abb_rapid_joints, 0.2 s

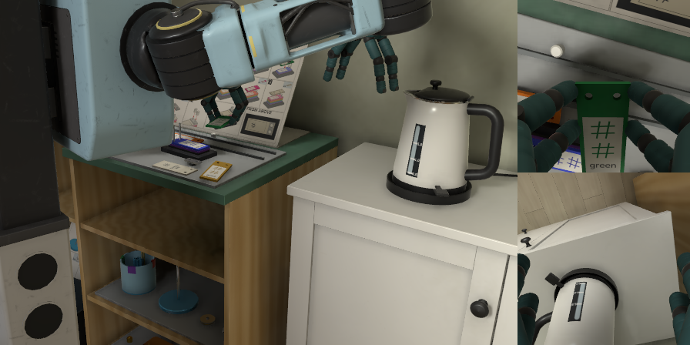R joints 111 36 -95 87 -74 98 141, 508 -161 260, 0 0 -100, 0 100 0, 112, tips 19 -66 131, 19 66 131, -19 66 131, -19 -66 131. L joints 99 51 -110 85 -84 76 -27, 535 296 83, 1 0 -100, 50 -86 1, 36, tips 19 25 131, 19 -27 131, -19 -27 131, -19 26 131. Torso joints 661. Base. Camera -339 -850 463, 62 71 -35, 76 -65 2
T_ROB_R: MoveAbsJ [110.8,36.3,-95.2,86.6,-73.7,98.1,140.7], vmax, fine, tool0;
T_ROB_R: g_MoveTo 111.7;
T_ROB_R: Set_thumb [18.6,-65.8,131.2];
T_ROB_R: Set_index [18.6,65.7,131.2];
T_ROB_R: Set_middle [-18.6,65.7,131.2];
T_ROB_R: Set_ring [-18.6,-65.7,131.2];
T_ROB_L: MoveAbsJ [98.8,50.9,-110.3,85.2,-83.8,76.3,-27.0], vmax, fine, tool0;
T_ROB_L: g_MoveTo 36.0;
T_ROB_L: Set_thumb [18.5,25.2,130.8];
T_ROB_L: Set_index [18.6,-27.0,131.2];
T_ROB_L: Set_middle [-18.6,-26.7,131.0];
T_ROB_L: Set_ring [-18.6,25.7,130.9];
Set_torso [661.5];
Set_base [0.0,0.0,0.0];

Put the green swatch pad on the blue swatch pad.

T_ROB_R: MoveAbsJ [110.8,36.3,-95.2,86.5,-73.8,98.1,140.6], vmax, fine, tool0;
T_ROB_L: MoveAbsJ [102.9,58.5,-110.5,96.3,-84.6,79.9,-1.3], vmax, fine, tool0;
T_ROB_L: g_MoveTo 21.1;
T_ROB_L: Set_thumb [18.5,10.8,126.4];
T_ROB_L: Set_index [18.6,-3.0,123.3];
T_ROB_L: Set_middle [-18.6,-3.8,123.3];
T_ROB_L: Set_ring [-18.6,3.3,123.3];
Set_base [-0.1,0.1,0.0];
